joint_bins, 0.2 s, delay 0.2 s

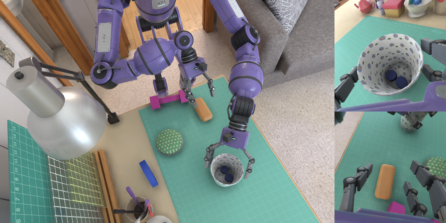R joints 86 43 -59 125 -147 98 80, 569 32 949, 63 9 -77, 15 -99 0, 82. L joints 81 33 -35 60 -124 39 -14, 881 13 908, 69 -47 -56, -62 -78 -11, 128. Torso joints 421. Camera 1051 -153 1786, -49 3 -87, 27 96 -12

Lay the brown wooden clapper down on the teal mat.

128 128 128 128 128 128 128 163 121 142 133 157 125 141 142 255 128
